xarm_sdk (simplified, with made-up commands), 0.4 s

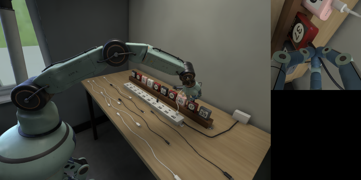R 737 -290 145, 62 -1 -79, 79 1 62, 1, tips 0 -10 146, 7 3 148, -7 4 148. Base. Camera 28 -621 556, 53 70 -48, 81 -59 3
arm.set_servo_cartesian([737.2, -290.5, 145.1, 142.0, 0.5, 90.1])
arm.set_gripper_position(6)
arm.move_thumb(0.0, -10.4, 145.6)
arm.move_index(6.6, 3.1, 147.6)
arm.move_middle(-6.8, 3.9, 148.0)
base.move(0.0, 0.0, 0.0)

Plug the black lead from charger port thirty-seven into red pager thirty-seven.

arm.set_servo_cartesian([735.3, -291.5, 134.3, 142.2, 0.5, 90.1])
arm.set_gripper_position(0)
arm.move_thumb(0.0, -5.9, 143.5)
arm.move_index(-3.2, -2.1, 141.5)
arm.move_middle(4.7, -2.3, 141.7)
